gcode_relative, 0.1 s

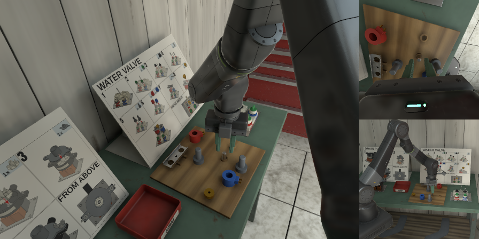R 574 -112 62, 0 0 -100, -65 -76 0, 27. Camera 137 208 596, 73 -30 -62, -44 -90 -7

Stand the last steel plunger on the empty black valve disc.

G91 G1 X0.3 Y0.2 Z-5.4
